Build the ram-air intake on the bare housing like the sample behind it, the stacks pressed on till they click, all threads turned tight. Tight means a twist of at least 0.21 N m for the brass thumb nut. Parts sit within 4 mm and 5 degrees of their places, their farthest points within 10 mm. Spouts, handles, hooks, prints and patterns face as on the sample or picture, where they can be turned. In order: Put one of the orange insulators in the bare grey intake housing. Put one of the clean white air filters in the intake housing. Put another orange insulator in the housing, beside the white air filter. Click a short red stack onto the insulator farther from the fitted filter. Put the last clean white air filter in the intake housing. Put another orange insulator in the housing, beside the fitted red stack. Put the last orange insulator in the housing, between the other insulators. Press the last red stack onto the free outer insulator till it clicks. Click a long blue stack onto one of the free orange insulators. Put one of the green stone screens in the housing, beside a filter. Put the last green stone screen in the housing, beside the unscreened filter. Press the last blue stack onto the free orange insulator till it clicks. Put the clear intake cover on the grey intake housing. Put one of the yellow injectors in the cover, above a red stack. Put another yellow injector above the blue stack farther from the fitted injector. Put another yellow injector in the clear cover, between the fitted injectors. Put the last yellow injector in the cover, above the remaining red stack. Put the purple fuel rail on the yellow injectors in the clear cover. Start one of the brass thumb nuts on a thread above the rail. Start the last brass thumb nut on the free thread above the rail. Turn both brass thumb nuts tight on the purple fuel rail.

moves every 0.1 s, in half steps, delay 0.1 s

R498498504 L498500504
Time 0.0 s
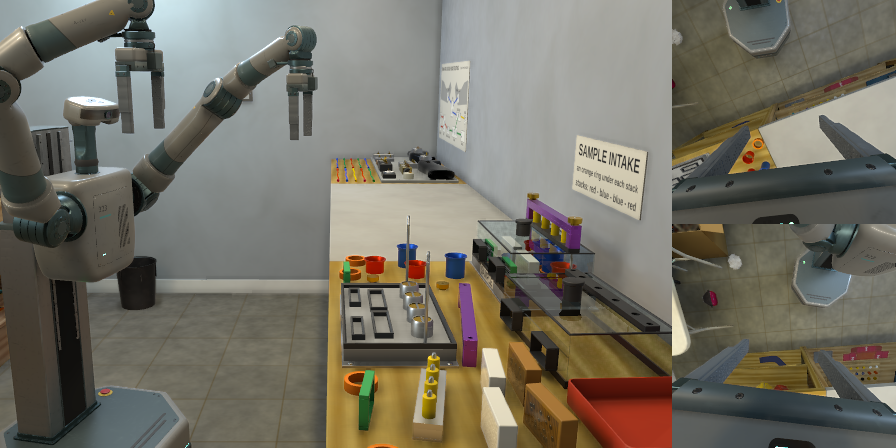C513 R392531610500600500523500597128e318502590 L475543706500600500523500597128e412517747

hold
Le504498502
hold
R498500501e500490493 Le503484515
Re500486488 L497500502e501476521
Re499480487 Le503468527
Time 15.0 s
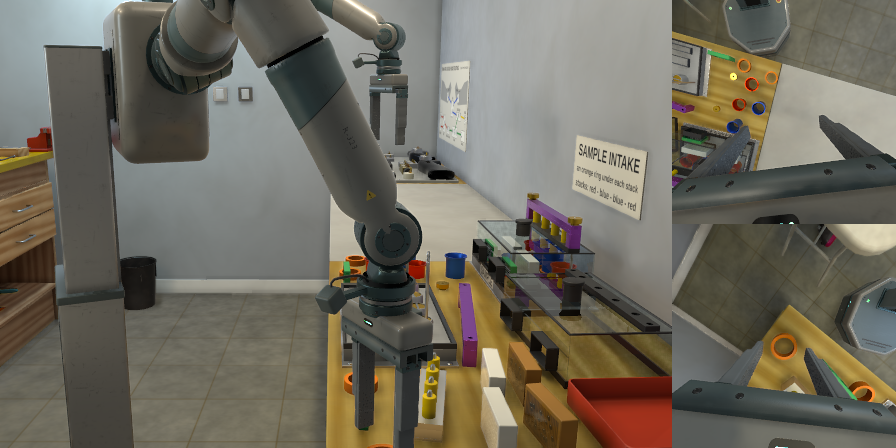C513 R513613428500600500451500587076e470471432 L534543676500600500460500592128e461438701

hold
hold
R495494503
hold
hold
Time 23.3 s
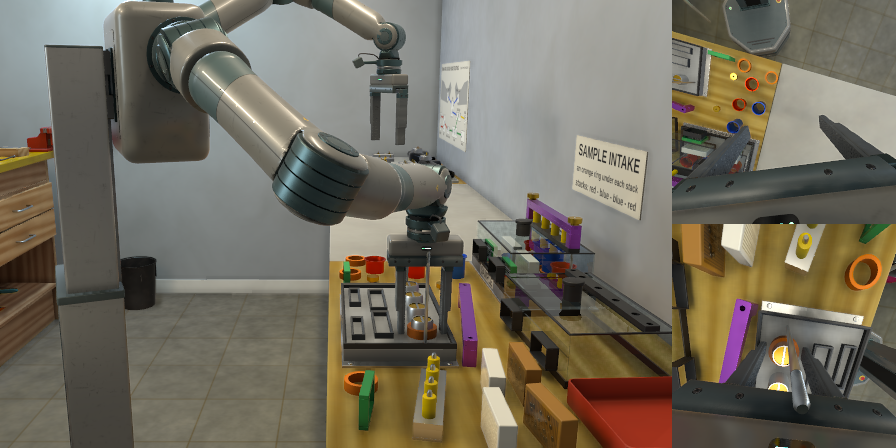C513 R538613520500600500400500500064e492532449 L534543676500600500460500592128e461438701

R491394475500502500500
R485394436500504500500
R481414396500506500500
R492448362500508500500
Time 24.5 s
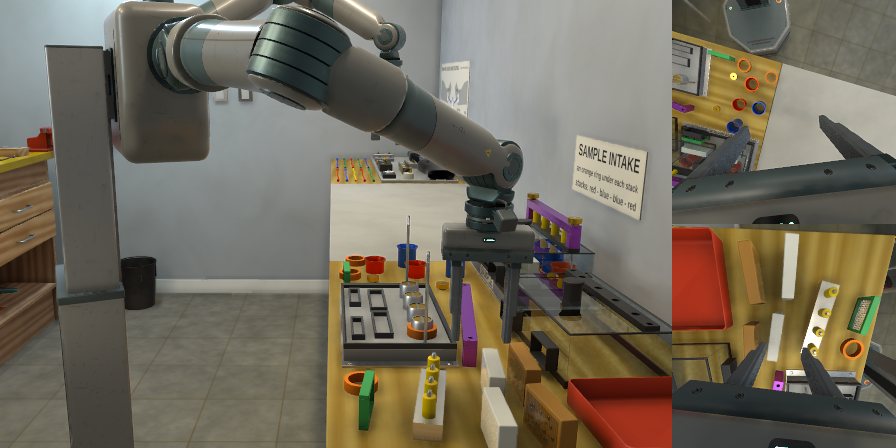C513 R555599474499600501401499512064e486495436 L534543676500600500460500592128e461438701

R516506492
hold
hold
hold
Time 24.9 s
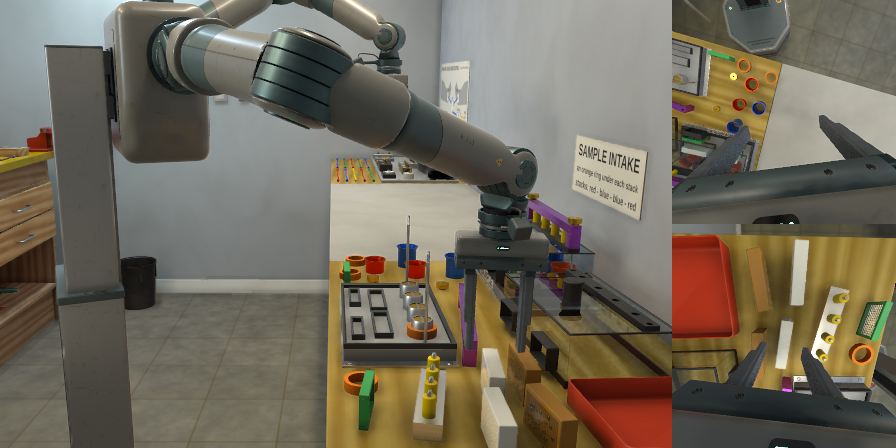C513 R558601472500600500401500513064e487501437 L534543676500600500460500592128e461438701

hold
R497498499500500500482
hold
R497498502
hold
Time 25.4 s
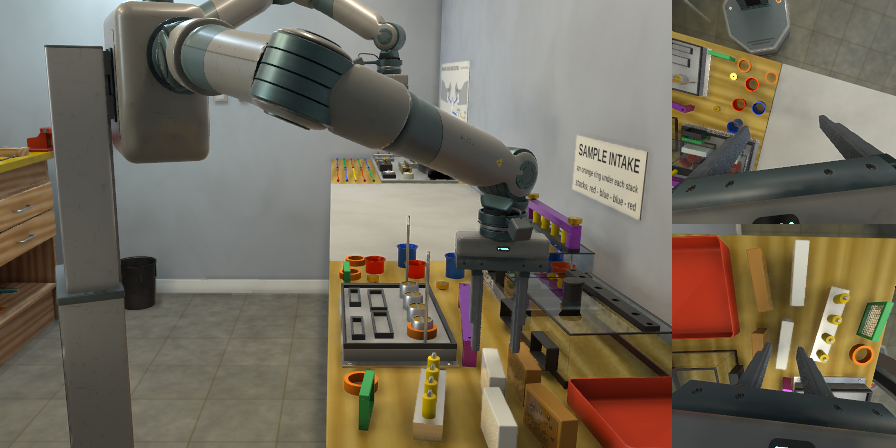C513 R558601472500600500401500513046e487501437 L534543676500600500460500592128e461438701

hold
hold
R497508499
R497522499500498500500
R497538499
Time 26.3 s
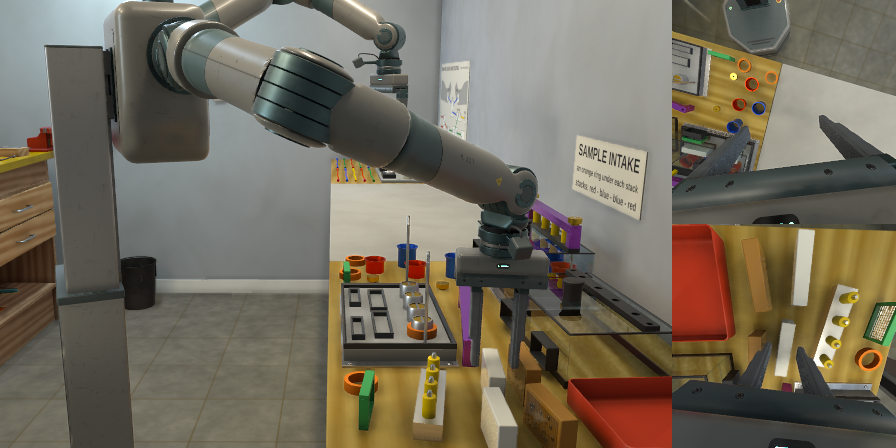C513 R558609472500600500401500512046e487507438 L534543676500600500460500592128e461438701

hold
hold
R498498501
hold
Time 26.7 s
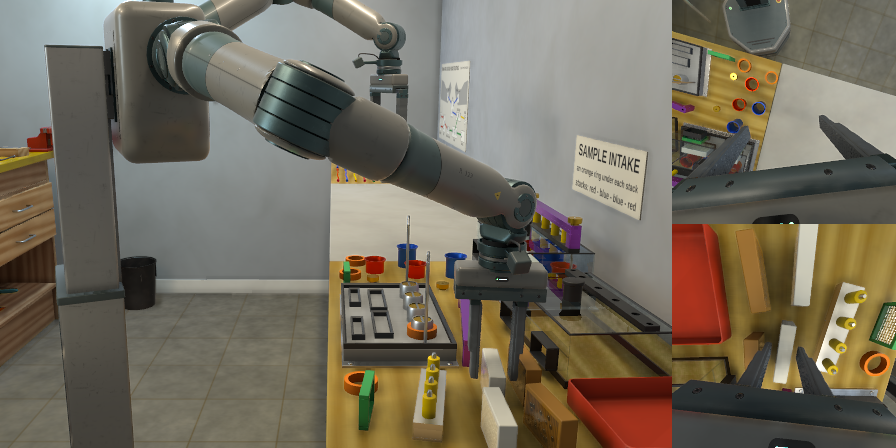C513 R558612472500600500401500512046e487510439 L534543676500600500460500592128e461438701

hold
R498496501499500498471
hold
hold
R496498500500500500500
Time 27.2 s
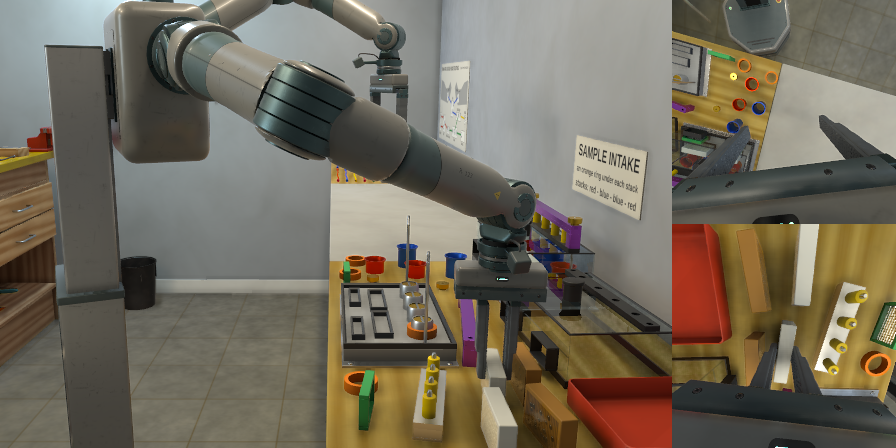C513 R559612472500600500401500512023e487510439 L534543676500600500460500592128e461438701

hold
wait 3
R497480502
R497458507
R498422527
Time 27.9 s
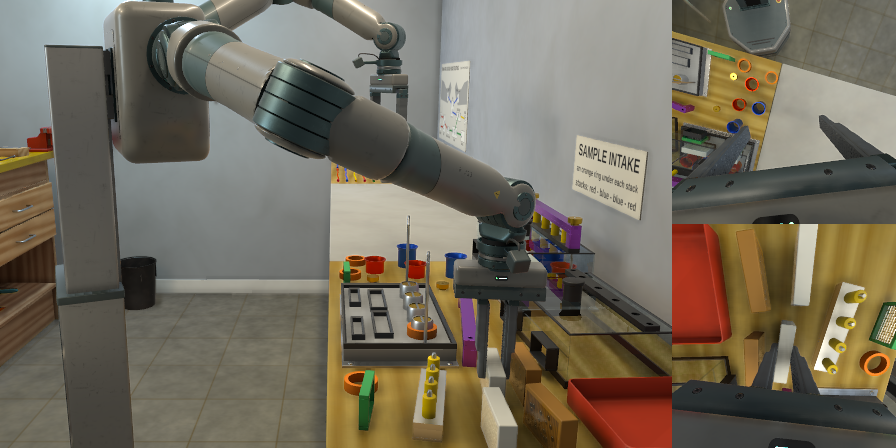C513 R558610472500600500401500512023e487508439 L534543676500600500460500592128e461438701

R497394554500498500500
R494388590
R489398619500496500500
R480422643501496502500
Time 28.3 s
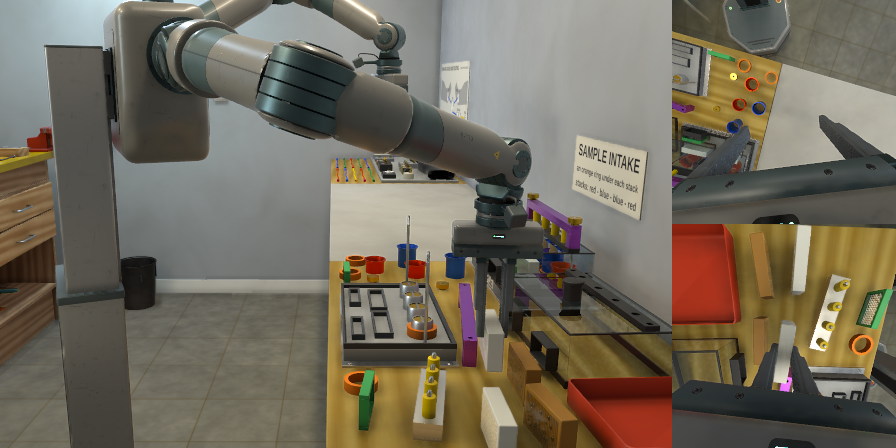C513 R558596481500600500401500511023e488504438 L534543676500600500460500592128e461438701

R475440657500494500500
R465460663500494500500
R454474665500494500500
R442488665500494500500
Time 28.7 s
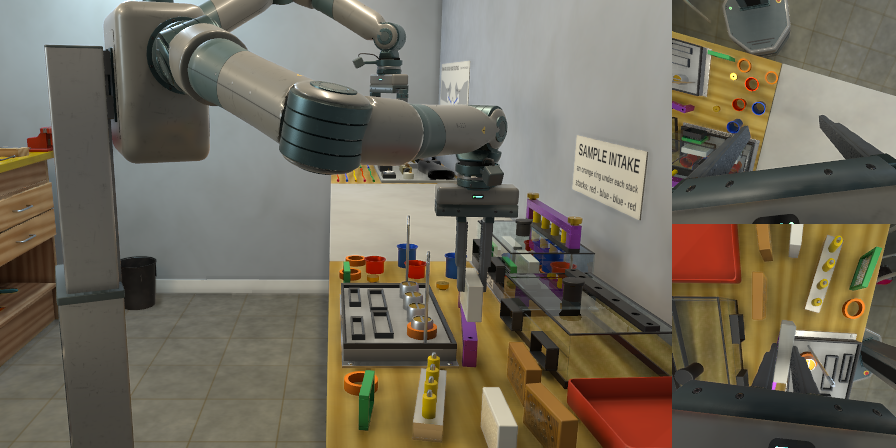C513 R554587506500600500400500508023e493516444 L534543676500600500460500592128e461438701

R433496662500494500500
R422502657502494499500e556582587
R412506652503494501500e556566587
R402514644501494502500e557548585
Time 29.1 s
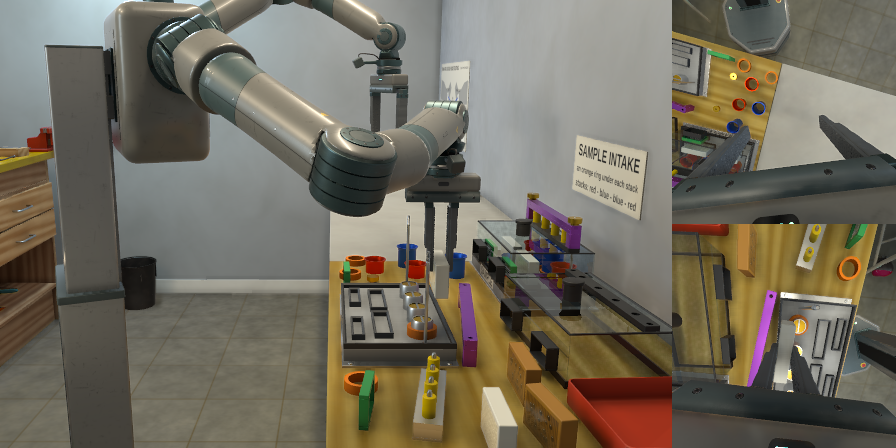C513 R544587531501600499400501505023e502531456 L534543676500600500460500592128e461438701

R396522638501494502500e559534584
R393536626501494502500e551536586
R396546612501494502500e535550584
R419552581
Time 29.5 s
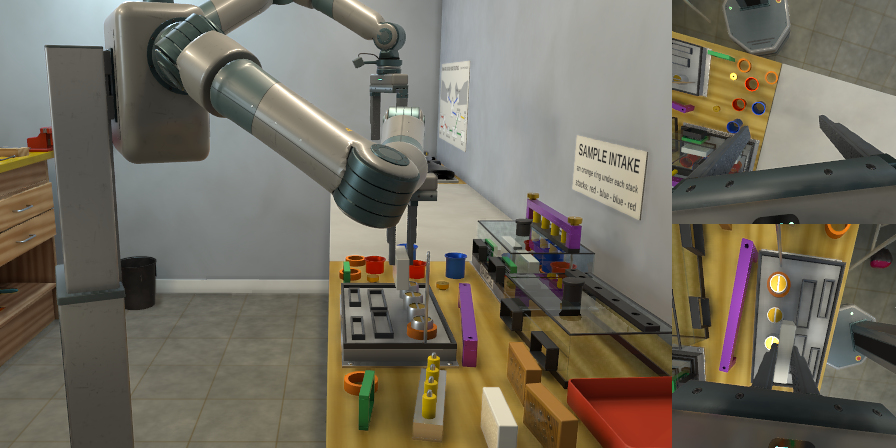C513 R529592553500600499400500502023e511538470 L534543676500600500460500592128e461438701

R446550549
R470536524
R485518510502498499500
hold
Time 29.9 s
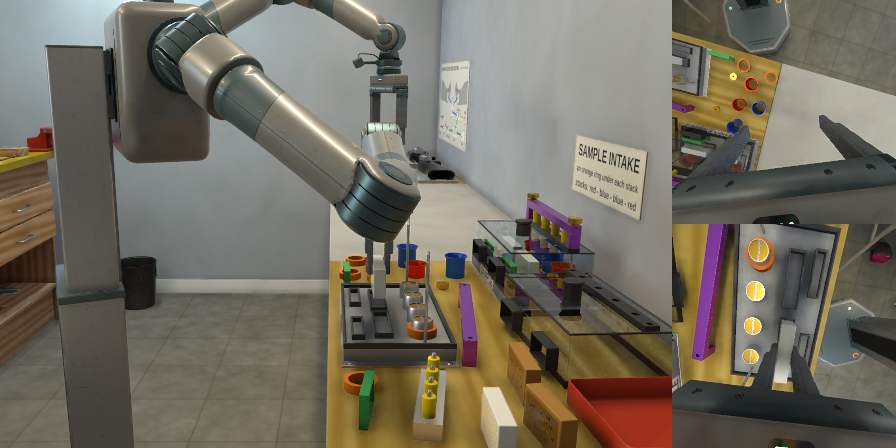C513 R520599561500600500400500501023e513545478 L534543676500600500460500592128e461438701

hold
R498498501500500500500
R498498501
hold
R498506501
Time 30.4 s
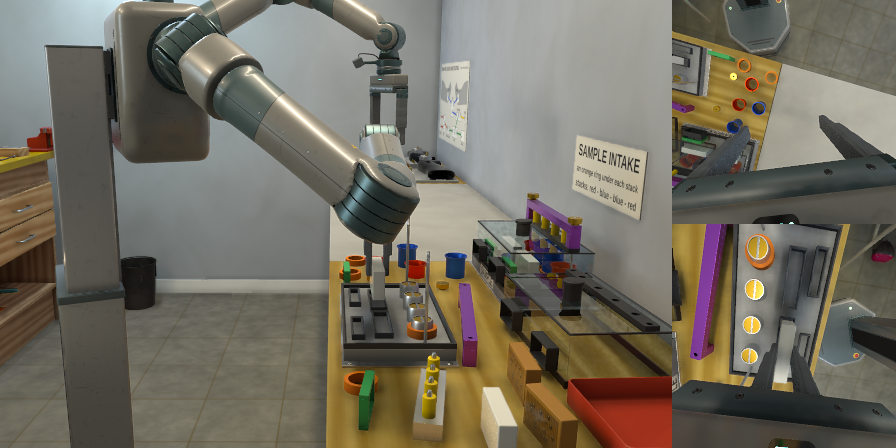C513 R520600562500600500400500500023e512545478 L534543676500600500460500592128e461438701

R498514501497500499500
R498520501
R498522501
R498522501
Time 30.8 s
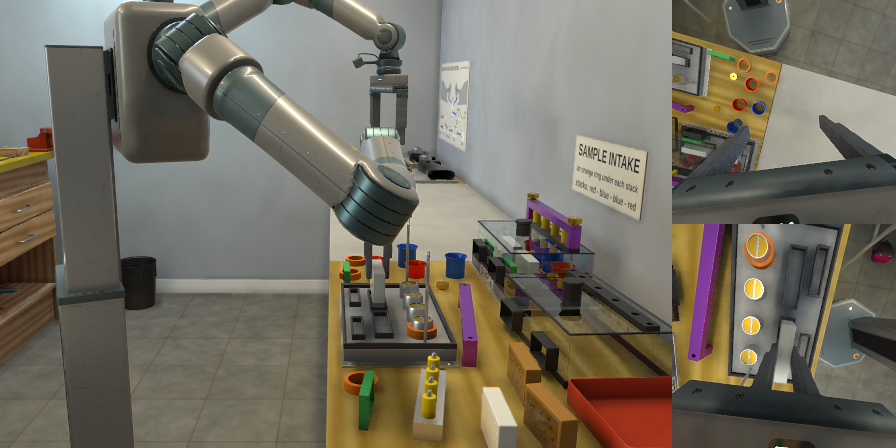C513 R520602562500600499400500500023e512546478 L534543676500600500460500592128e461438701

R497520499
R497514499
hold
hold
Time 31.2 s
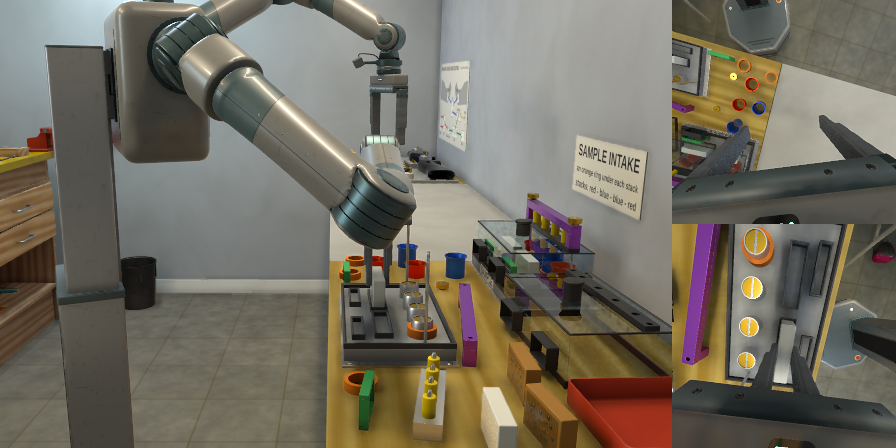C513 R520605562500600499400500500023e511548478 L534543676500600500460500592128e461438701

hold
R498500501500500500513
hold
hold
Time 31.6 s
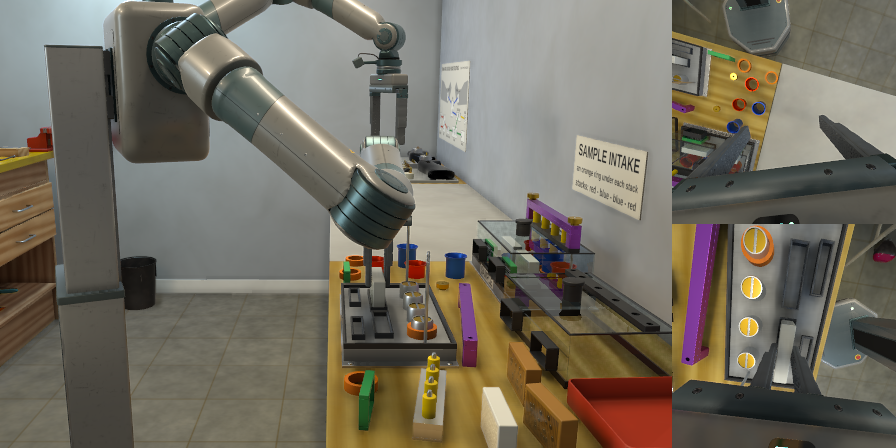C513 R520605562500600500400500500036e511547478 L534543676500600500460500592128e461438701

hold
hold
hold
R497478499500500500540 L499496517500488500500e501518513
R496456505 L505496537500472500500e497530528
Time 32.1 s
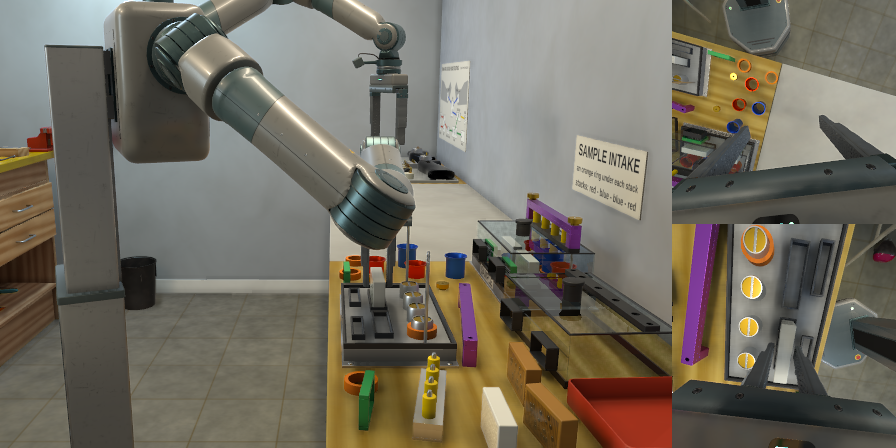C513 R520605562500600500400500500036e511547478 L534543676500600500459500591128e461438701

R496422527e547460529 L512494573500446500500e489552553
R493402559502500499500e577436557 L517492603500422500500e483572570
R490418604503500501500e593436597 L521490629499404498500e481590578
R485452643506500501500e590456632 L524492644499396498500e484594572
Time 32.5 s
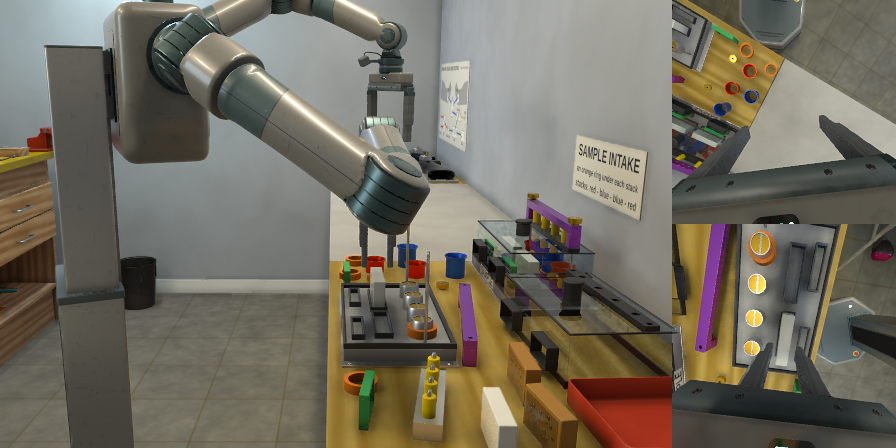C513 R520594566500600501400500500056e516543481 L536542687500600500435500576128e459444708

R482488668506500501500e574482657 L521494648500394500500e492578550
R480512677507500500500e550510667 L520498639500398500500e501566531
R481526678509500499500e528528670 L515504612502416499500e507556519
R481534678509500499500 L510510579502438499500
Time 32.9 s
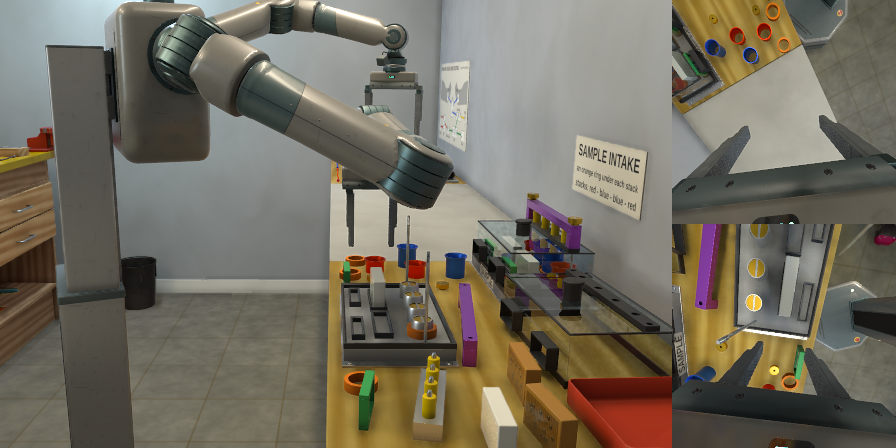C513 R518592593500600503400500500076e529538504 L541541710500600499404500528128e457456717

R483538680509500499500 L505510544502464499500
R481542681510500501500 L501506521502482499500
R483544680512500500500
R481548678511500498500
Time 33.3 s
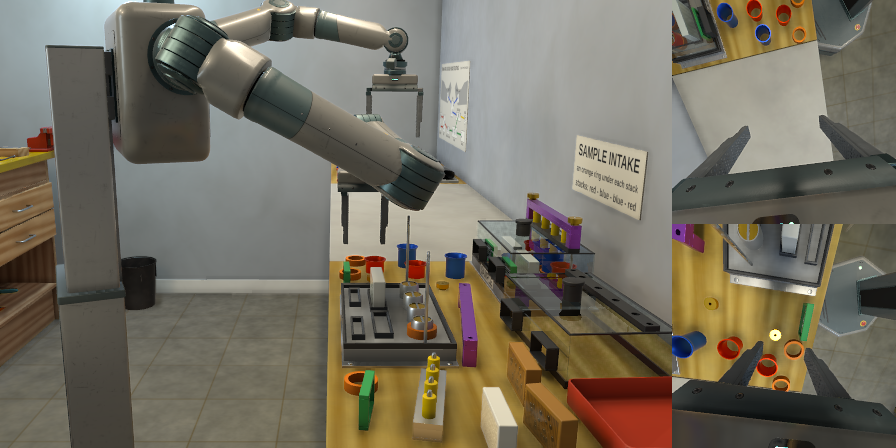C513 R516598622499600507400499500076e530544531 L542543718500600500400500507128e457461719

R483552673511500498500
R485556662509500499500
R488554626509500499500
R491550586
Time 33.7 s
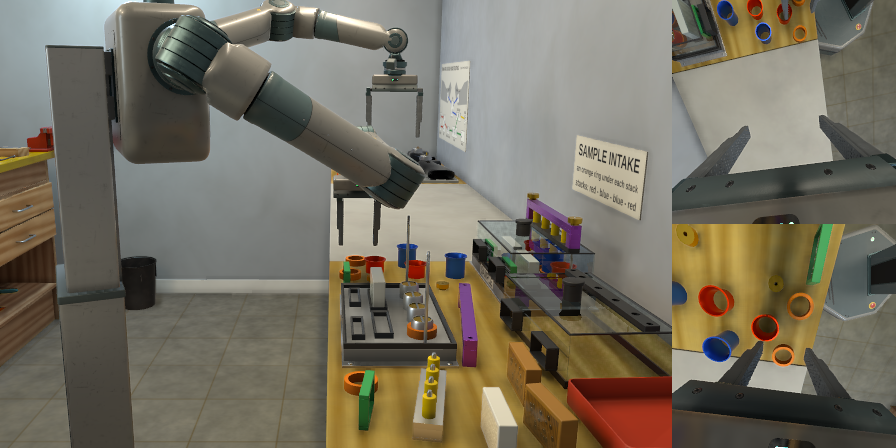C513 R513607649499599511400499500076e525548555 L542543718500600500400500507128e457461719

R496534545
hold
hold
hold
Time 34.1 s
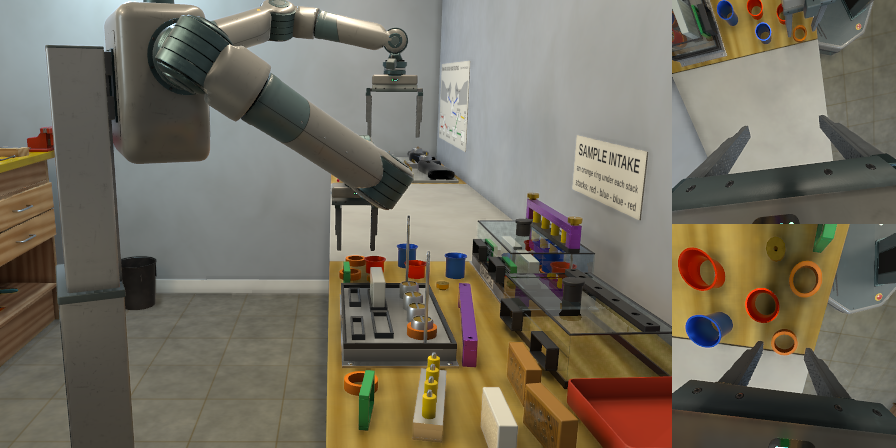C513 R513612657500599513400500500076e521550564 L542543718500600500400500507128e457461719

hold
hold
hold
L498496497
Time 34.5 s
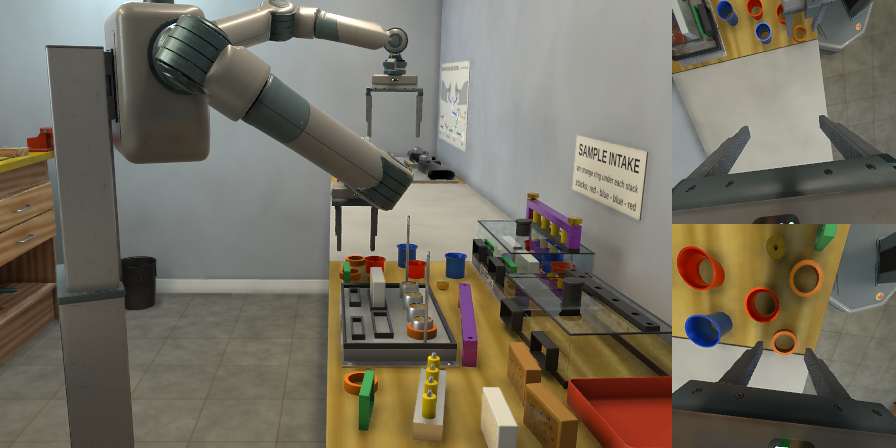C513 R513612657500599514400500500076e521551564 L542543718500600500400500507128e457461719

R500498493 L497494495
L496494493
hold
hold
hold
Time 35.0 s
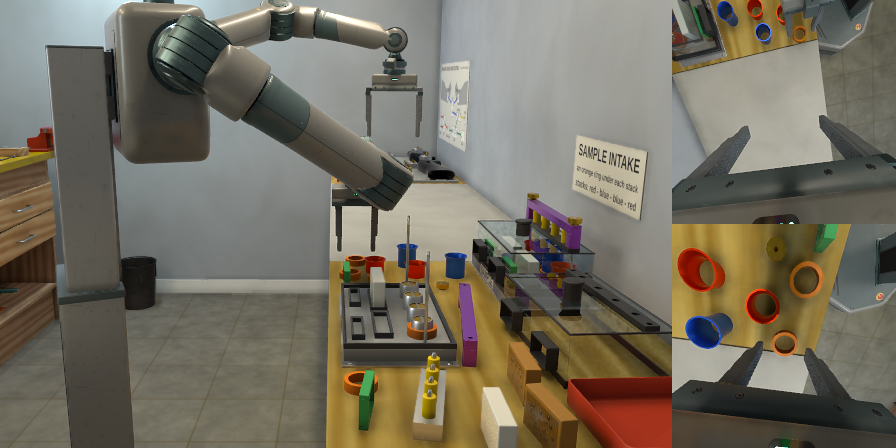C513 R513612657500599514400500500076e521551563 L541543718500600500400500507128e456461719

R498514497
R498530497
R497544495
R498544497
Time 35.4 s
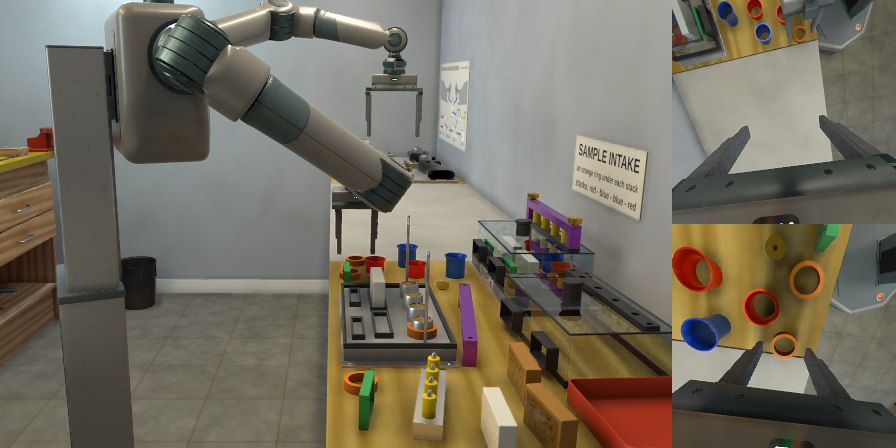C513 R513615657500599514400500500076e520552563 L541543718500600500400500507128e456461719

R498532497
R499518498
R499506498
hold
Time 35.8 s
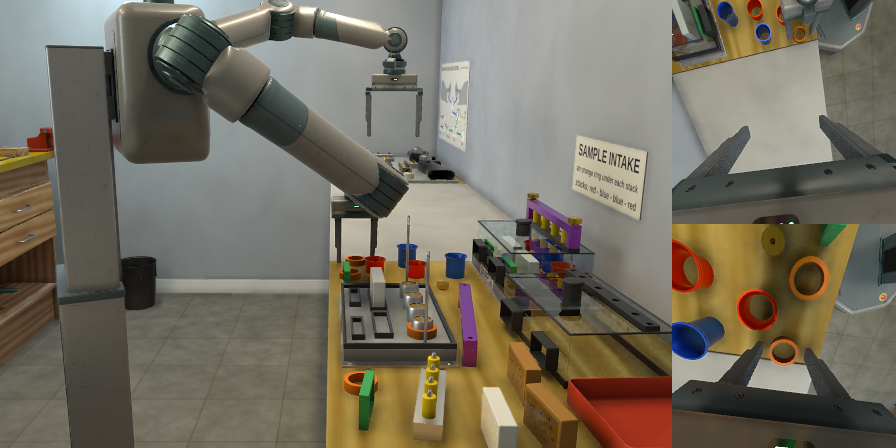C513 R513620657500599514400500500076e519554562 L541543718500600500400500507128e456461719

hold
hold
R498498497500500500460
R498498497500500500460
R499498498500500500460
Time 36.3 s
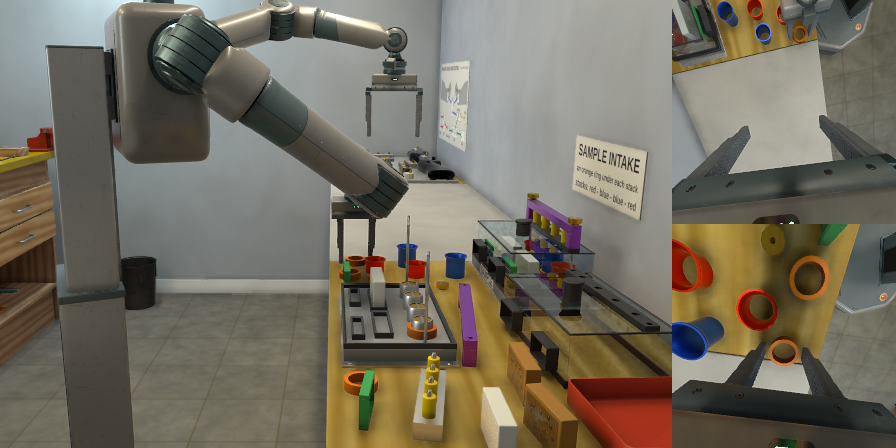C513 R513621657500599514400500500053e518554562 L541543718500600500400500507128e456461719

R499498498500500500490
R499498498500500500490
R499498498500500500490
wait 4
R500478496
R502454492
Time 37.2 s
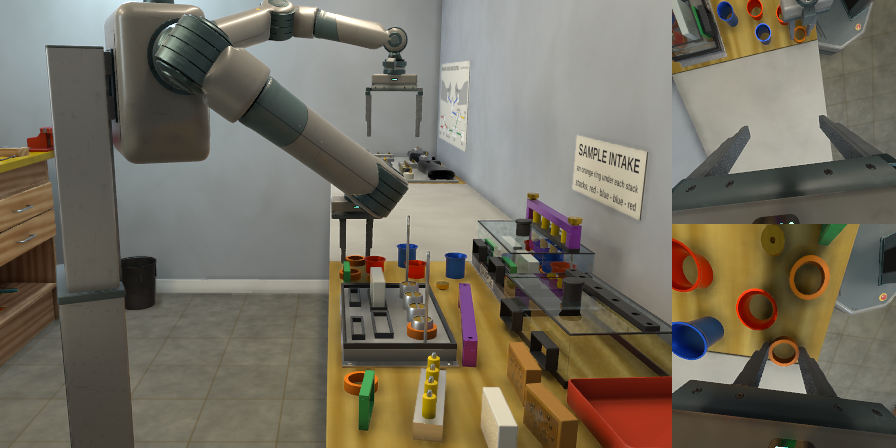C513 R512620657500599513400500500052e518554563 L541543718500600500400500507128e456461719

R506412480e530462488
R508380461e543448475
R517360434e553438454
R523356409
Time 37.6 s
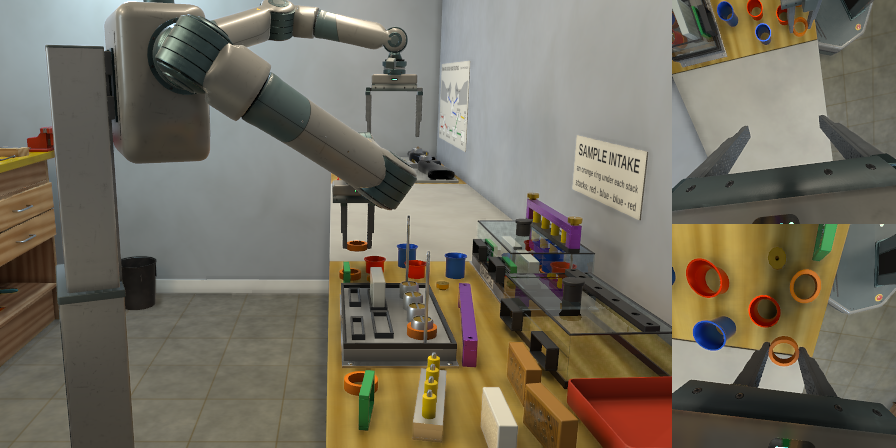C513 R514607654500599514400500500052e522550561 L541543718500600500400500507128e456461719

R531366385
R537378369
R542394354
R544406346e546424357
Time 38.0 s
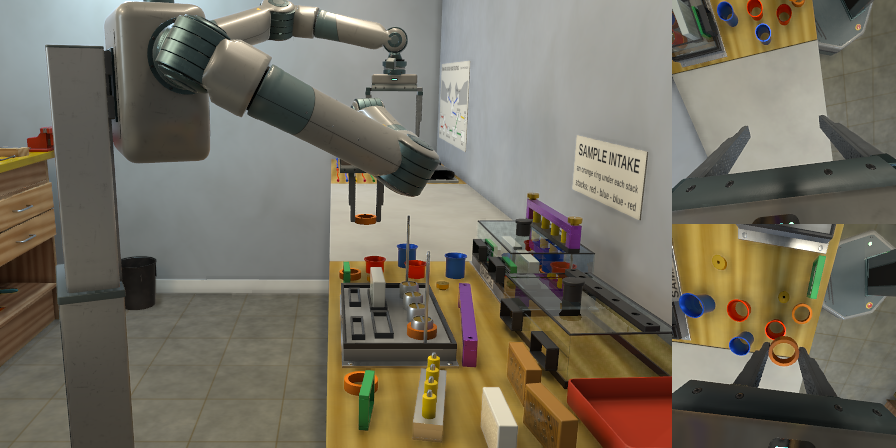C513 R519586636500599514400500500052e531541547 L541543718500600500400500507128e456461719

R544420339e537420343
R545426333e524422337
R544432332
R546434330
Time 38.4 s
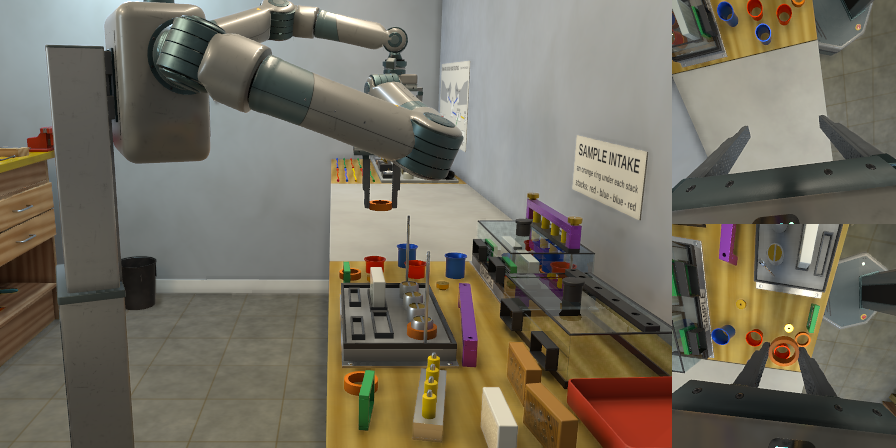C513 R526573611500599514400500500052e537529524 L541543717500600500400500507128e456461719

R547438329
R547448332
R544490346
R536540367
